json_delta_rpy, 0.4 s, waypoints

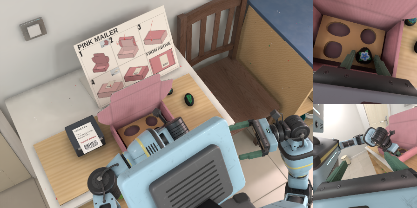R 402 -238 232, 12 99 -13, 98 -13 -15, 110. L 613 -40 43, 48 11 -87, 21 -98 -1, 56. Base. Camera -30 228 1355, 50 -19 -85, -32 -95 3

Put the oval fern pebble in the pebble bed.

{"right": {"position": {"x": 85.7, "y": 5.2, "z": -42.8}, "rotation": {"roll": -12.1, "pitch": 0.1, "yaw": -2.1}, "grip": 0.92}, "left": {"position": {"x": -15.7, "y": 54.1, "z": 47.0}, "rotation": {"roll": 0.2, "pitch": -4.8, "yaw": -9.4}}}
